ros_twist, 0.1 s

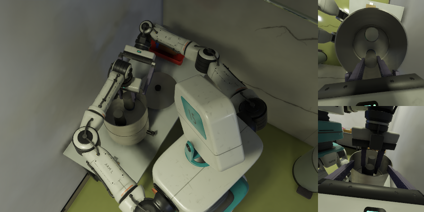R 510 -57 300, -44 84 -33, 89 47 0, 128. L 495 -34 252, 0 0 -100, 84 55 0, 45. Base. Camera -65 289 1696, 28 -25 -93, -68 -73 -1

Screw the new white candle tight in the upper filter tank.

right_twist: {linear: {x: 0.000, y: 0.000, z: 0.000}, angular: {x: 0.00, y: 0.00, z: 0.00}}
right_gripper: {position: 0.128}
left_twist: {linear: {x: 0.000, y: 0.000, z: 0.000}, angular: {x: 0.00, y: 0.00, z: 0.00}}
left_gripper: {position: 0.056}
cmd_vel: {linear: {x: 0.000, y: 0.000}, angular: {z: 0.00}}
